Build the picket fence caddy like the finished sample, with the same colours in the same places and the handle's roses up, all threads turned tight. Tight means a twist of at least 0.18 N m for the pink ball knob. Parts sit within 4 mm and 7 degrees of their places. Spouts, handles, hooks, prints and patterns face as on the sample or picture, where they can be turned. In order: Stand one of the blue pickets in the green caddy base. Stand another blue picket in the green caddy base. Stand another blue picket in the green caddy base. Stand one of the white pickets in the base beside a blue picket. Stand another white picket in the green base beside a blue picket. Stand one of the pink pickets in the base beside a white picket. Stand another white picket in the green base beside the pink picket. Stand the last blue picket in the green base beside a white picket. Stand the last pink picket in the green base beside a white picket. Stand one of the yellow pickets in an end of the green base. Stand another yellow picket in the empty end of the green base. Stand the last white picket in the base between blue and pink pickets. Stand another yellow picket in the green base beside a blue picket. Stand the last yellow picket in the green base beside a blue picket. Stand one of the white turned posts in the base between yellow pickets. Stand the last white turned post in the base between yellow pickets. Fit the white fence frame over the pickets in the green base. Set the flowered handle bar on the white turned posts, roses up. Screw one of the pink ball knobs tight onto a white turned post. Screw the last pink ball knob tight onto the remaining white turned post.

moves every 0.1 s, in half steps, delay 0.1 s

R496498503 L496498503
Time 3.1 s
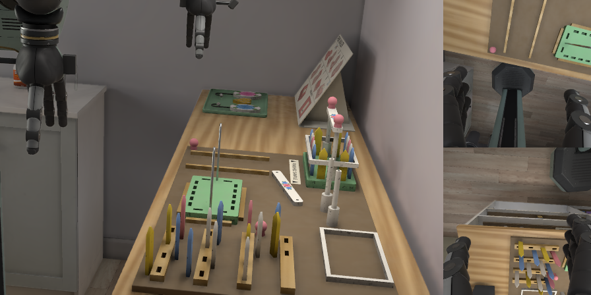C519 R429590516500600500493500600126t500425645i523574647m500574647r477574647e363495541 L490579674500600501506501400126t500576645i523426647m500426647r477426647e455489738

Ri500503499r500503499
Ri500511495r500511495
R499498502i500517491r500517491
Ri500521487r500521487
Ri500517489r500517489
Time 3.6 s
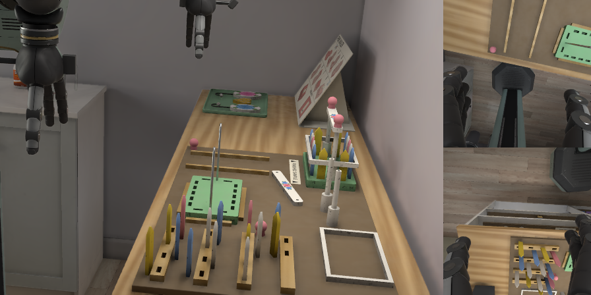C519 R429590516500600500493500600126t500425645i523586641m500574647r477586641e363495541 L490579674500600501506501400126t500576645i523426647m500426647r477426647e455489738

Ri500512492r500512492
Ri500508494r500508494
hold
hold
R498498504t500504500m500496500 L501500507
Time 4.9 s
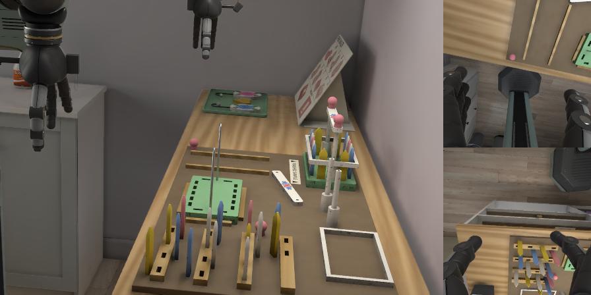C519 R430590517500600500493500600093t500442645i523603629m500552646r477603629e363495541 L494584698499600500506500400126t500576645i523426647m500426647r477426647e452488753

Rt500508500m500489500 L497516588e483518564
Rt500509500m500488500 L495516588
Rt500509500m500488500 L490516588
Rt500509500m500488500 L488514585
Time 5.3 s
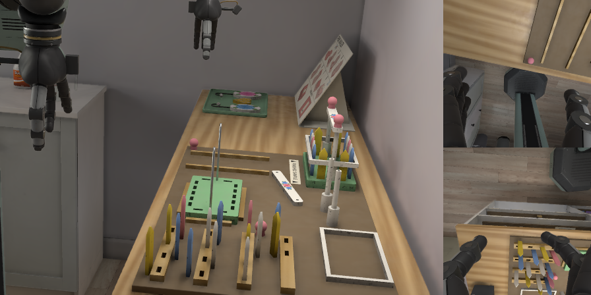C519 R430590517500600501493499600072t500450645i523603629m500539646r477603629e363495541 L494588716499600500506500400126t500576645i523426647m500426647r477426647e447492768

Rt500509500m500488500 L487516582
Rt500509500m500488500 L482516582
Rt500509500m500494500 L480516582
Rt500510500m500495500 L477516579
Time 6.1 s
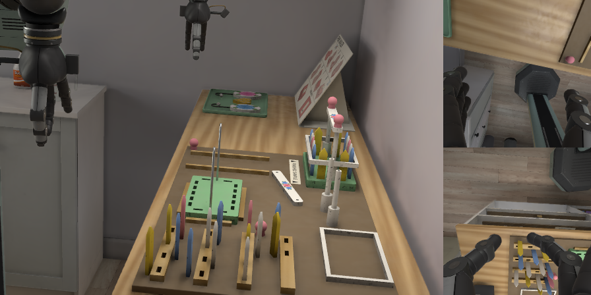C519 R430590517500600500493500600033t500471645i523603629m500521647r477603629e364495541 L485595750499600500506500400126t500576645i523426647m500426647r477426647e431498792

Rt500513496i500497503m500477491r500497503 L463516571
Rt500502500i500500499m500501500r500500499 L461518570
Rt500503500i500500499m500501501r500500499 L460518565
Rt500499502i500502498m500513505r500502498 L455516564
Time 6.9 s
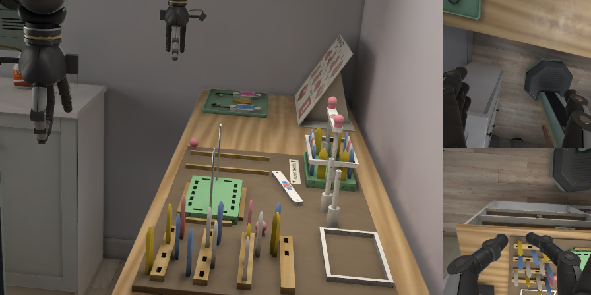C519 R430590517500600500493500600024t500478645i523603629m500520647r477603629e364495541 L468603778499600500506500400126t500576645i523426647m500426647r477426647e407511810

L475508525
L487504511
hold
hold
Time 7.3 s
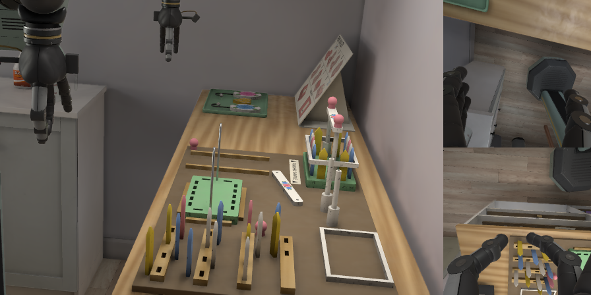C519 R430590517500600500493500600024t500478645i523603629m500520647r477603629e364495541 L463604782499600500506500400126t500576645i523426647m500426647r477426647e400517813

hold
L497498501501500498500
hold
R496498503
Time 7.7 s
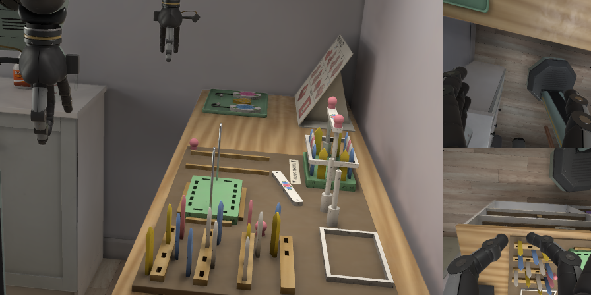C519 R430590517500600500493500600024t500478645i523603629m500520647r477603629e364495541 L464604782500600501506501400126t500576645i523426647m500426647r477426647e400517813

R496496503
hold
R497498501
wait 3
R501502503501500498500
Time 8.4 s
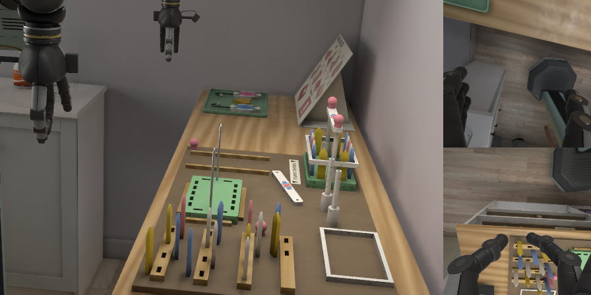C519 R430590517500600500493500600024t500478645i523603629m500520647r477603629e363495541 L464604782500600501506501400126t500576645i523426647m500426647r477426647e400517814

R507508508504500497500
R514516517509500496500
R523522524513502493500e503532481
R534528534516502491500e506542476
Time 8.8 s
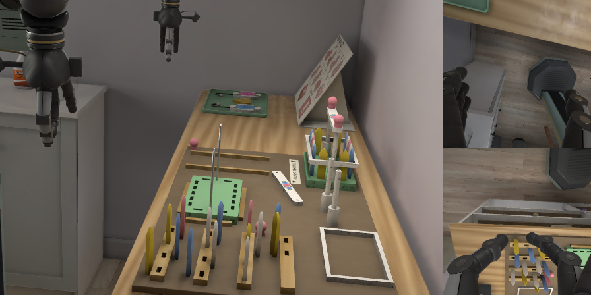C519 R432592520502600505494495600024t500478645i523603629m500520647r477603629e364496540 L464604782500600501506501400126t500576645i523426647m500426647r477426647e400517814

R542532544522500489500e512548475
R554536555526498489500e518554471
R564536567529498489500e526562469
R574532577530498487500e531566469
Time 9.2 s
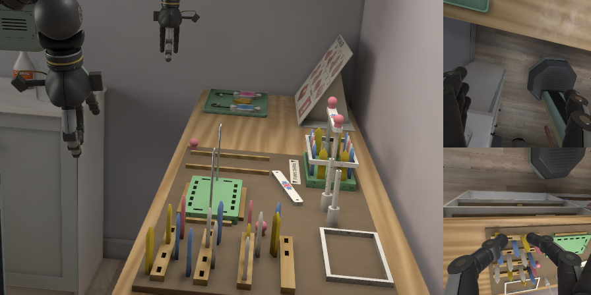C519 R443600530509597522493479597024t500478645i523603629m500520647r477603629e366507534 L464604782500600501506501400126t500576645i523426647m500426647r477426647e400518814

R583526589533496486500e541572470
R587518598535492487500e549572472
R590512607535488487500e563572477
R583512607529480489500e572566481
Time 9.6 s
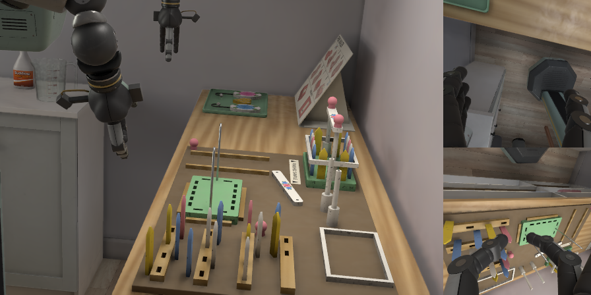C519 R461605551516588546485456589024t500478645i523603629m500520647r477603629e375522528 L464604782500600501506501400126t500576645i523426647m500426647r477426647e400517814

R573518604523470487500e584560489
R567520606515462485500e594554495
R563518605510460485500
R563506605506456485500
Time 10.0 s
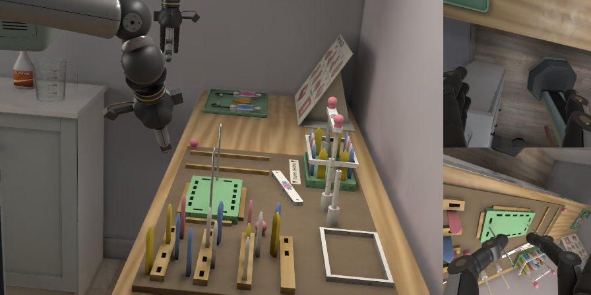C519 R477609574510578562462446575024t500478645i523603629m500520647r477603629e393535526 L464604782500600501506501400126t500576645i523426647m500426647r477426647e400518814

R555502599501456487500e611514518
R550500592495454484500e609498526
R544498577488450480500e603480536
R537502561483448481500e604470539
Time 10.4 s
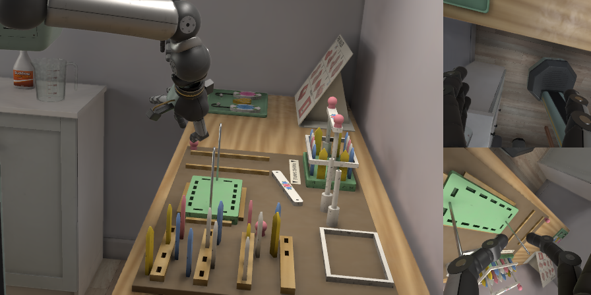C519 R489610595497578563433452557024t500478645i523603629m500520647r477603629e416538530 L464604782500600501506501400126t500576645i523426647m500426647r477426647e400517814

R532502541477448480500e594460549
R530504516470446479500e583452548
R526504489466446479500e569440549
R525498471464446482500e561436552
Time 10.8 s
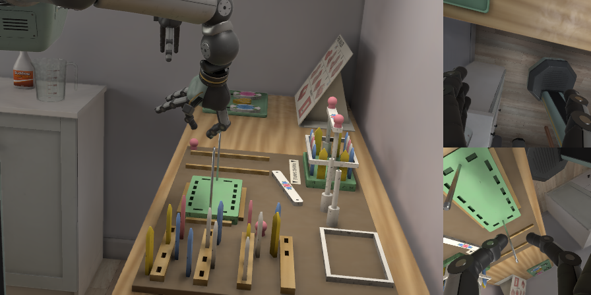C519 R496611601488589544409473531024t500478645i523603629m500520647r477603629e436530539 L464604783500600501506501400126t500576645i523426647m500426647r477426647e400518814

R525490454463450484500e551436553
R527480446462454486500e539438549
R526472441463460489500e531442547
R523466442465466492500e523444545
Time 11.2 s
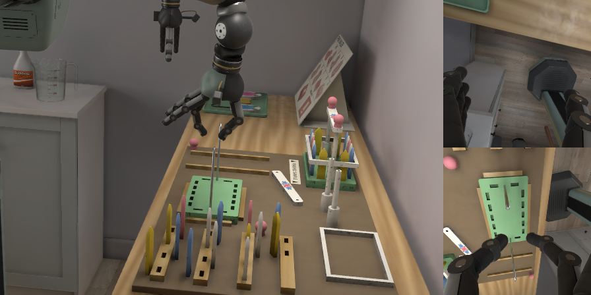C519 R502609590488598513401488500024t500478645i523603629m500520647r477603629e446516549 L464604783500600501506501400126t500576645i523426647m500426647r477426647e400518814

R519464444471474495500e517452539
R516464450475478495500e510460531
R512468458479484497500e508468527
R507474467485488498500e508476523
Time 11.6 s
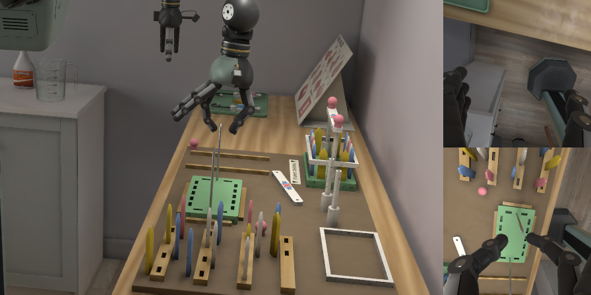C519 R507602578492599491402490483024t500478645i523603629m500520647r477603629e449506557 L464604783500600501506501400126t500576645i523426647m500426647r477426647e400518814

R503482479491492500500e506484515
R500492491494496499500
R499498497
hold
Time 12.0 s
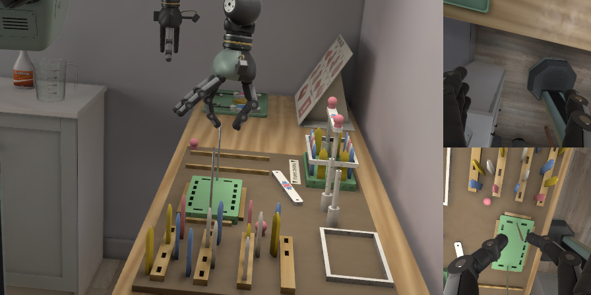C519 R508599575493598484403490479024t500478645i523603629m500520647r477603629e449502559 L464604783500600501506501400126t500576645i523426647m500426647r477426647e400518814

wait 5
R496500498
hold
hold
R498498499
B501500499
B505496490
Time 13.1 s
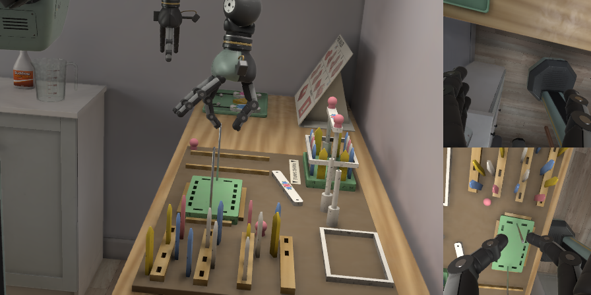C519 R508599574493598484403490479024t500478645i523603629m500520647r477603629e449502559 L464604783500600501506501400126t500576645i523426647m500426647r477426647e400518814

B513489474
B521481457
B528474445
B532471437
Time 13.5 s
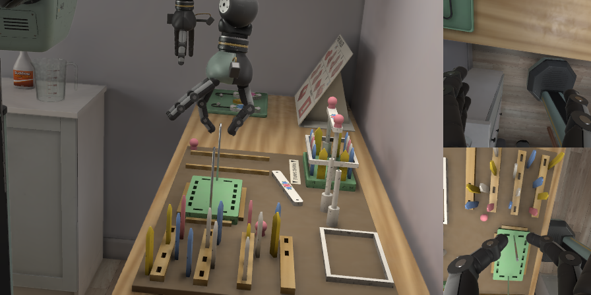C519 R505598558492598484401490488024t500478645i523603629m500520647r477603629e447502551 L480604769500600500497500400126t500576645i523426647m500426647r477426647e415517807

B532471437
B529474442
B523479454
B515487469
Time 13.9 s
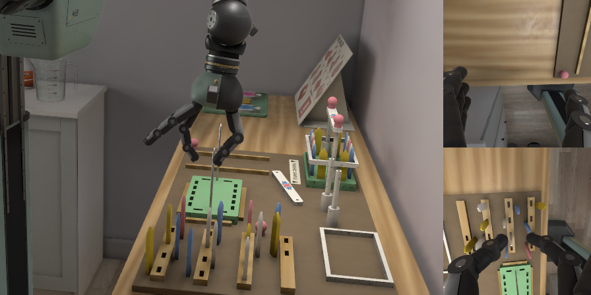C519 R497600521489598487401489506024t500478645i523603629m500520647r477603629e437502526 L510604734500600501479501402126t500576645i523426647m500426647r477426647e453518785

B505495487
hold
hold
hold
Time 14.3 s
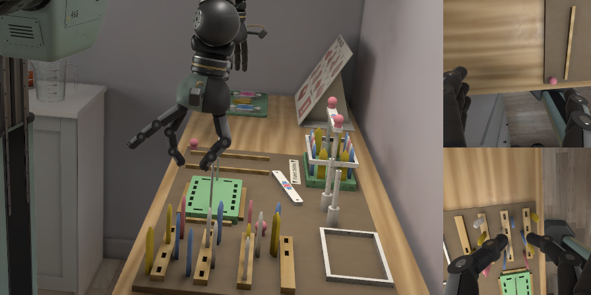C519 R493599516489598487401490510024t500478645i523603629m500520647r477603629e432502519 L514604727500600501475501403126t500576645i523426647m500426647r477426647e463518777

hold
hold
hold
hold
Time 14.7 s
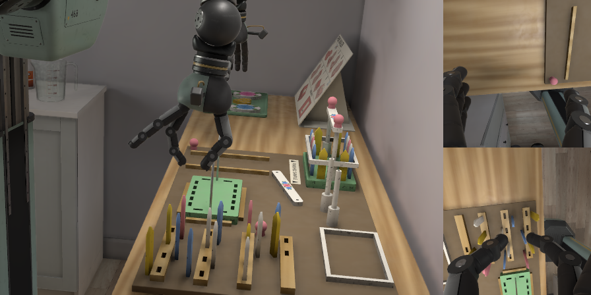C519 R494599515488598487401490510024t500478645i523603629m500520647r477603629e433502520 L515604727500600501475501403126t500576645i523426647m500426647r477426647e463517777

hold
hold
R499514502
R498534504504500500500
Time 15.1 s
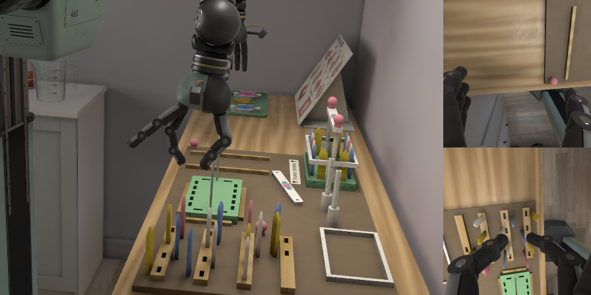C519 R493599516489598487401490510024t500478645i523603629m500520647r477603629e433502519 L514604728500600501475501403126t500576645i523426647m500426647r477426647e463518777

R498564508510500499500
R498588512513500498500
R497600514514500499500e512576479
R497600514514500499500e507582479
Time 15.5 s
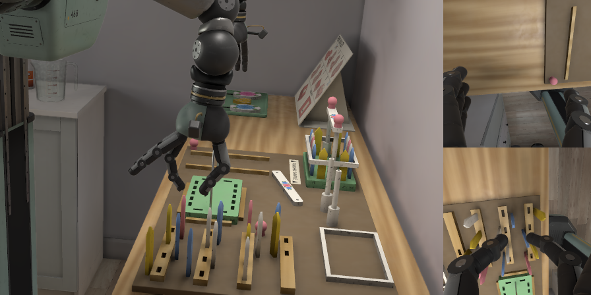C519 R493615518489599494401489509024t500478645i523603629m500520647r477603629e434509517 L514604727500600501475501403126t500576645i523426647m500426647r477426647e463518777

R495574509510502499500e505562487
R496546507505500498500e505532496
R498518504504500497500
hold
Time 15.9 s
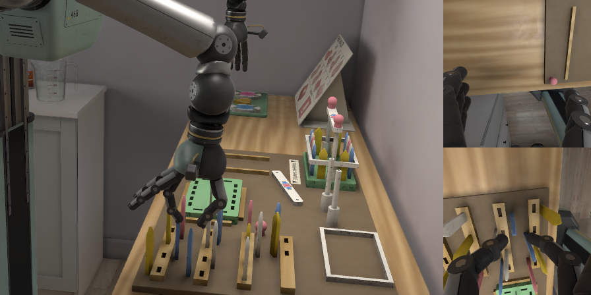C519 R493629520489599501401489509024t500478645i523603629m500520647r477603629e436522514 L514604727500600501475501403126t500576645i523426647m500426647r477426647e463518777

hold
hold
R500508500t500502500m500498500
R500516500t500505500m500495500e511516504
